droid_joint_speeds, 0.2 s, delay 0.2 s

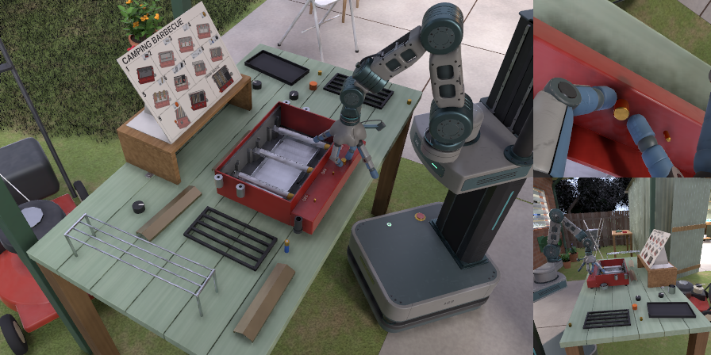R joints -40 73 11 136 0 33 -61, 414 -39 105, -1 0 -100, 88 47 0, 23, tips 0 -21 158, 119 0 143, 0 21 157, -119 0 143. Torso joints 585. Base. Camera 951 957 1167, -19 -67 -72, -96 28 -1

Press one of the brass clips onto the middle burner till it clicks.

[0.00, 0.00, 0.00, 0.01, 0.00, 0.00, 0.00, 0.92, 0.000, 0.013, 0.000, 0.005, 0.000, -0.005, 0.000, -0.013, 0.000, -0.005, 0.000, -0.005, 0.000, 0.000, 0.000, 0.00]
